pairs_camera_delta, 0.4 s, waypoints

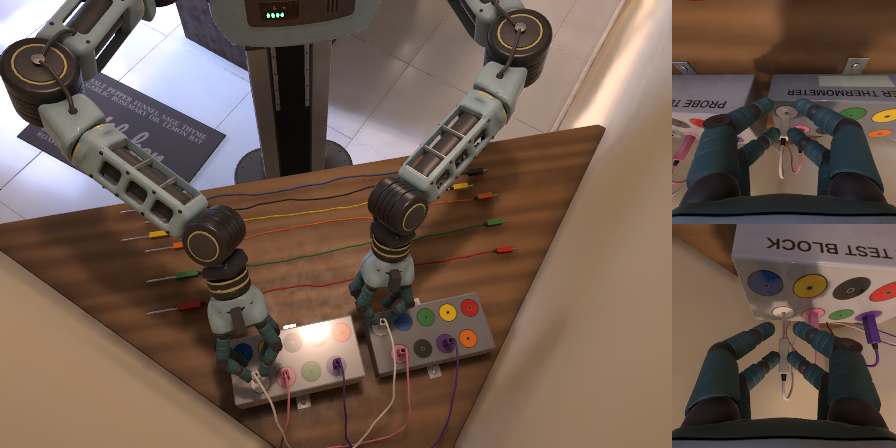R -126 215 752, 18 91 38, 95 -26 17, 18, tips 19 -17 131, 19 17 131, -19 11 129, -19 -12 130. L 76 149 847, -7 80 60, 98 -6 18, 21, tips 19 19 131, 19 -19 131, -19 -11 129, -19 11 129. Base. Camera 906, 5 -42 -91

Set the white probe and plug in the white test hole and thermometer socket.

R: position x=-1 y=+6 z=+14 thumb thumb_x=+0 thumb_y=+0 thumb_z=+0 index index_x=+0 index_y=+0 index_z=+0 middle middle_x=+0 middle_y=-20 middle_z=-11 ring ring_x=+0 ring_y=+20 ring_z=-10 | L: position x=+0 y=+2 z=+3 rotation rx=+0.2 ry=-0.1 rz=+0.0 grip=+1 thumb thumb_x=+0 thumb_y=+0 thumb_z=+0 index index_x=+0 index_y=+0 index_z=+0 middle middle_x=+0 middle_y=+20 middle_z=-10 ring ring_x=+0 ring_y=-20 ring_z=-11 | base forward=+0 left=+0 turn_left=+0.0
